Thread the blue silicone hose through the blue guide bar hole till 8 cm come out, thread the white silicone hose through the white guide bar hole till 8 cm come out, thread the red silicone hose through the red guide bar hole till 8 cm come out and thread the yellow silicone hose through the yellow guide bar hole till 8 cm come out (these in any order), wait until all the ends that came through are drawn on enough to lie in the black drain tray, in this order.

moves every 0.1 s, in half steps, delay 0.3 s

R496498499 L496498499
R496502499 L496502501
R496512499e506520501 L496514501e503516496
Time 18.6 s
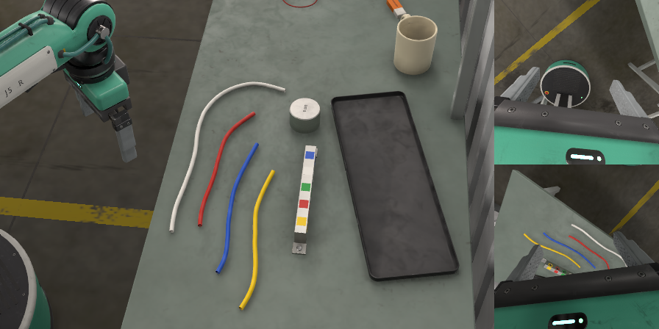C549 R436710447499600500440499580110e371656380 L402705592500600500560500420110e319672631

R496528501e506536503 L498530502e503534496
R498542502e506548503 L498542500e505546497
R498552500e506550501 L498552500e502550498
R496550499e504548501 L496550499e502548500
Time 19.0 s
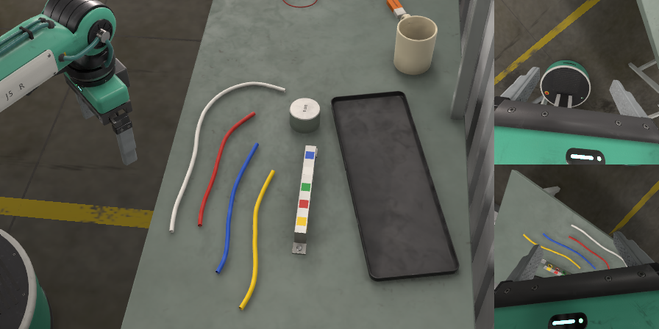C549 R436714447499600500440499580110e371659380 L401708592500600500560500420110e319676632

R496546499e504548501 L496546501e502548498
R496542499e506548501 L496542501e503546496
R498538500e506546501 L498540502e503542496
R498536502e506544501 L498536500e503540496
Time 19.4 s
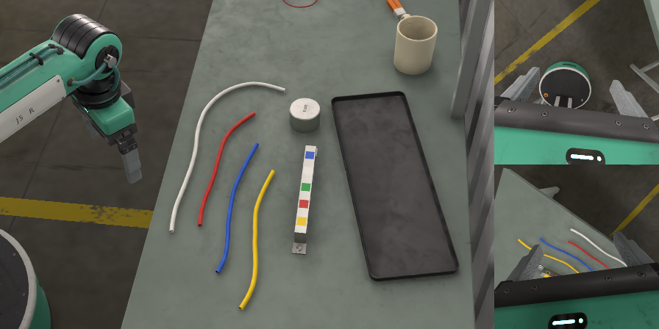C549 R436726447499600500440499580110e371669380 L402720592500600500560500420110e319686632

R496536501e504544503 L496538499e503542496
R496536499e504544503 L496536499e503542496
R496530499e504546503 L496530501e503540494
R496514499e504530501 L498514500
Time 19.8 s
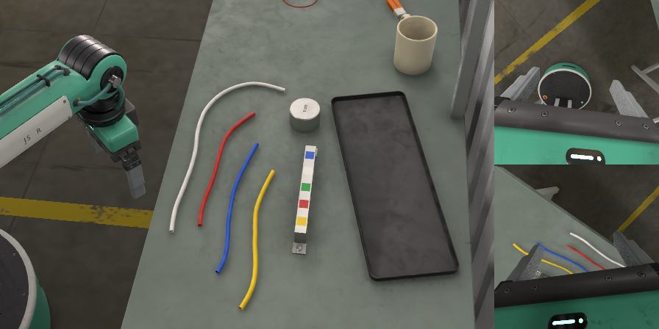C549 R436735448499600500440499580110e371678380 L402729592500600500560500420110e319695632

R496502499
hold
hold
hold
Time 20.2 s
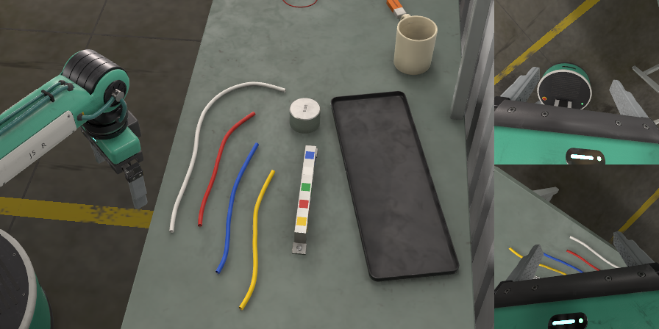C549 R436737447499600500440499580110e371683380 L402732592500600500560500420110e319700631

L498500502
Re509520497
Re517546495
Re521562493
Re523564496
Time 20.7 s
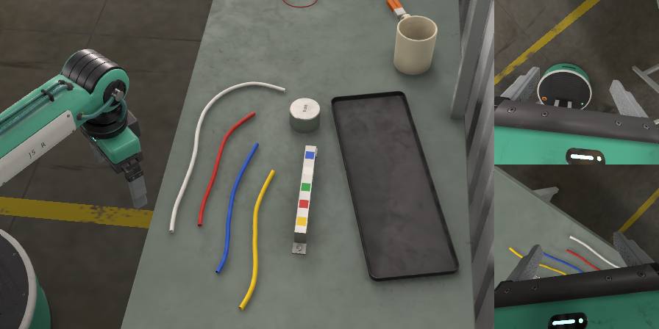C549 R436738447499600500440499580110e371684380 L402732592500600500560500420110e319700631

Re521558497
Re518552499
Re514540500
hold
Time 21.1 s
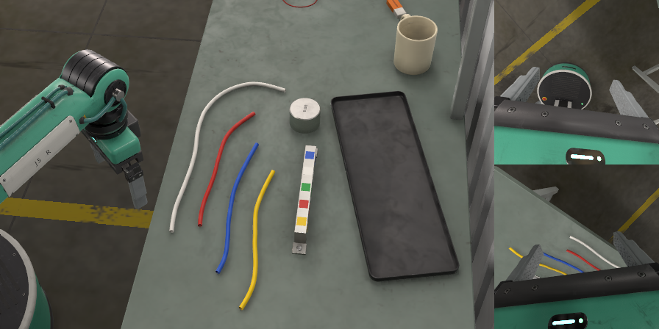C549 R436738447499600501440499580110e375696378 L402732592500600500560500420110e319700631

hold
hold
R516508490500492500490
R540520478498484498467
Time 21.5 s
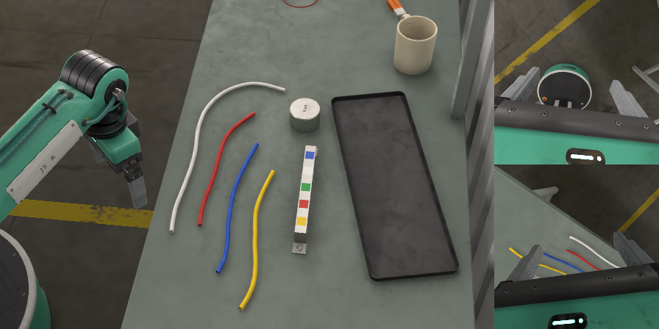C549 R436738447499600500440499580110e376700378 L402732592500600500560500420110e319700631

R568536464498472498500
R590548453500462500473
R601556447500456500500
R606556446498456498473
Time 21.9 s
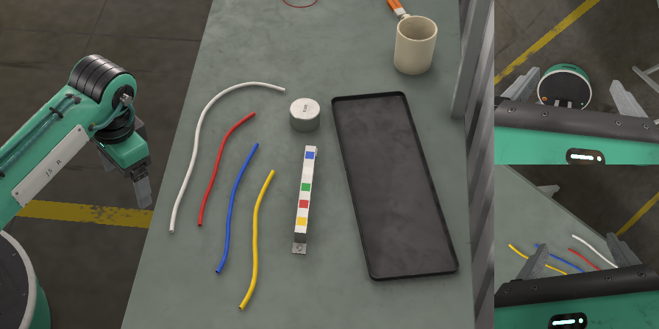C549 R445742443500600500431500573077e378703379 L402732592500600500560500420110e319700631

R602554445498456498500
R602556445498456498488
R595556450498460498500e556576557
R583552458498466498500e551558559
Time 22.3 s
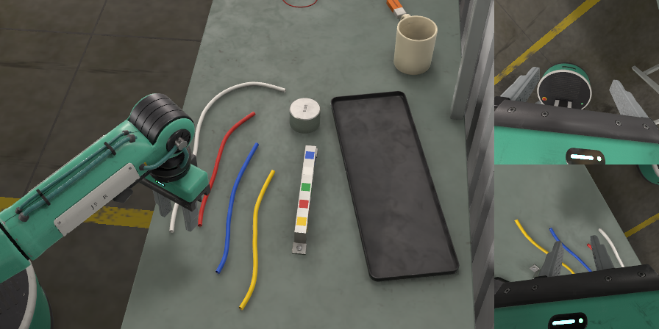C549 R467754432499600501412499547029e388717386 L402732592500600500560500420110e319700631

R560538469498474498500
R536522479498484498500
R516508488498492498500
R503500496
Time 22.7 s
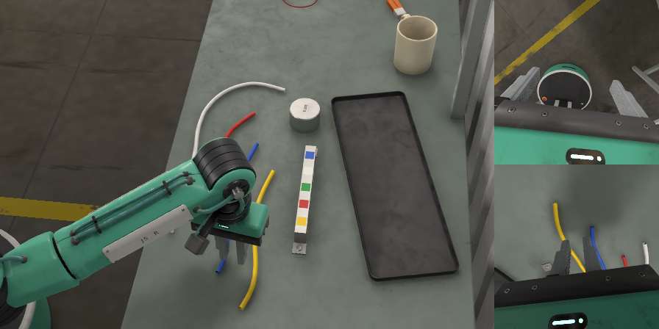C549 R484765424499600501403499526019e397729396 L402732592500600500560500420110e319700631

hold
hold
hold
hold
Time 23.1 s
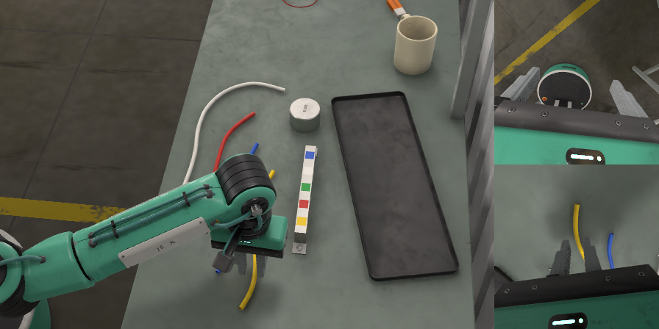C549 R487767422500600500402500521019e399731398 L402732592500600500560500420110e319700631

R496496501
R496494501
R496494499
hold
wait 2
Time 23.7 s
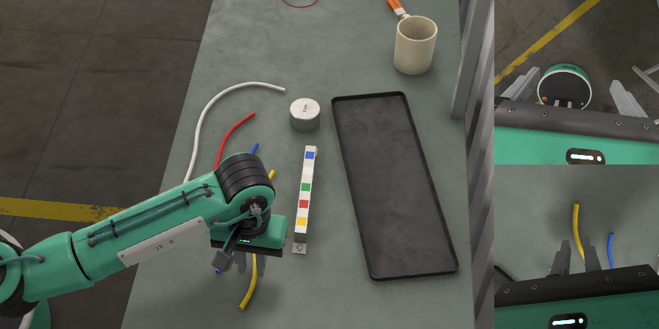C549 R487766422500600500402500521019e399730398 L402732592500600500560500420110e319700631

R497510504
R499522506
R499536508500498500500
R499542508
R497532506
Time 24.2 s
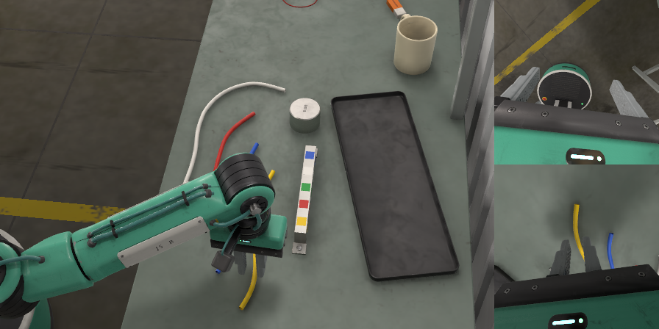C549 R487769423500600500402500521019e399731398 L402732592500600500560500420110e319700631

R498516502
R498504500
R496500499500500500480
hold
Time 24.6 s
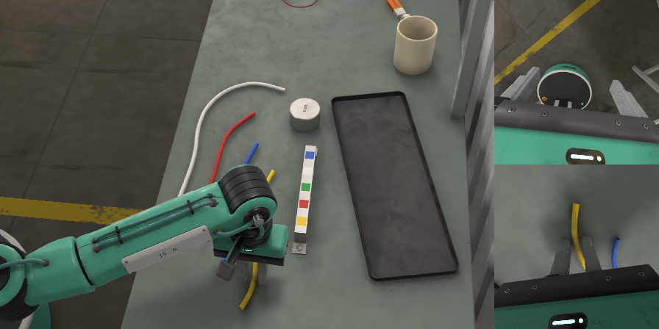C549 R488776424500600500402500520019e398733398 L402732592500600500560500420110e319700631

hold
hold
hold
R497488504500498500500
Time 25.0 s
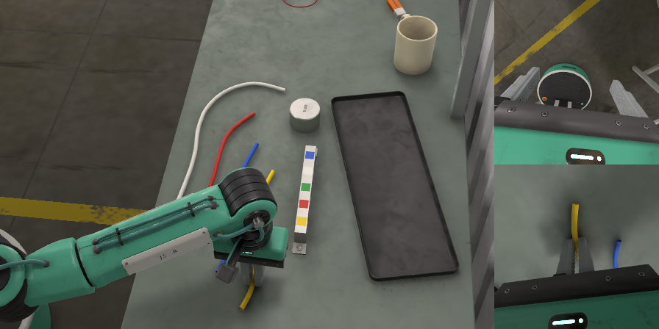C549 R488776424500600500402500520006e398733398 L402732592500600500560500420110e319700631

R497480508500494500500
R498470516500478498500
R499462522500460498500
R500458528500442500500
R501464531500434500500
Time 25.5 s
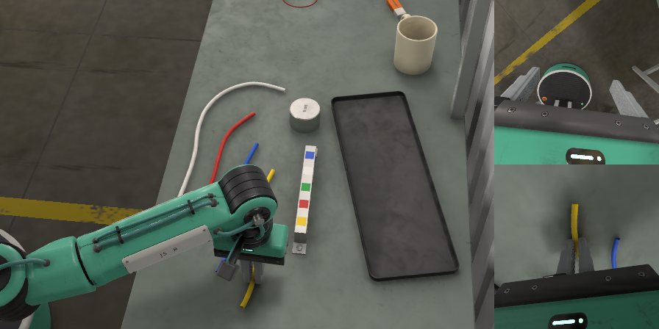C549 R488774425500600500401500516006e399733399 L402732592500600500560500420110e319700631

R501474533498430500500
R499484532498428500500
R499492534500428500500
R499498534500428500500
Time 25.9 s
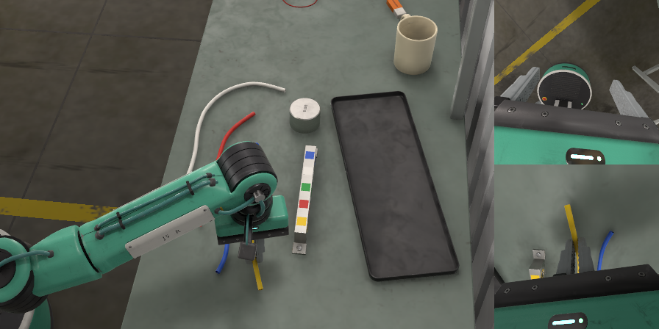C549 R488767431500600500404500473006e402732402 L402732592500600500560500420110e319700631

R499502534500428500500
R499502532500428500500
R499508534500428500500
R497514534500428500500
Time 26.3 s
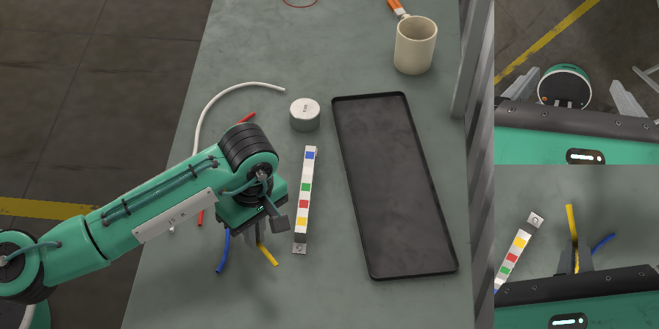C549 R489766438500600500431500428006e404733406 L402732592500600500560500420110e319700631

R499518534500432500500
R501520533500440498500
R502514527500460498500
R501508516500478500500
